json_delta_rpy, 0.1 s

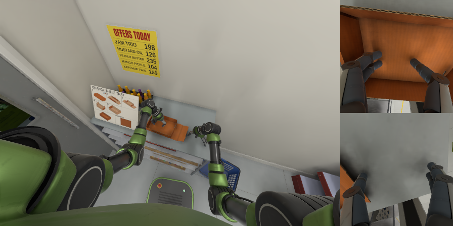R 480 -140 22, -3 -7 -100, -41 -91 7, 126, tips 0 -75 146, 12 74 147, -12 74 146. L 564 182 23, 0 3 -100, -21 -98 -2, 61, tips 0 39 145, 12 -39 147, -12 -38 146. Base. Camera 106 12 862, 57 9 -82, 16 -99 0

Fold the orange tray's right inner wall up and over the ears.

{"right": {"position": {"x": -0.4, "y": -0.2, "z": 0.2}}, "left": {"position": {"x": -0.3, "y": 0.5, "z": -5.2}}}
